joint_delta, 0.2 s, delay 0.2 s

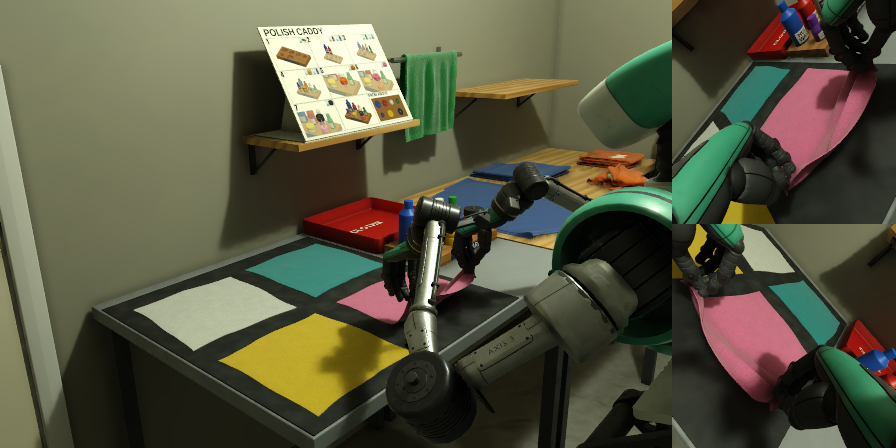R joints 57 43 -42 129 42 -91 41, 487 -99 872, 2 0 -100, 95 32 2, 0, tips 15 51 120, 22 55 125, 4 55 124, -12 52 122, -27 54 109. L joints 53 40 -37 126 45 -89 30, 497 93 871, 2 -1 -100, -90 44 -2, 0, tips 15 -51 120, 22 -55 125, 5 -54 123, -12 -51 122, -28 -54 109. Torso joints 161. Base. Camera -150 973 1365, 66 -69 -30, -73 -69 -3

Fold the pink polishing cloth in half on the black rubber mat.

R505498502492503500495500t503513493i498487494m500495498r500500500l500501500 L505498501494503500496500t503485492i498514494m500504498r500500500l500500500 B500500500
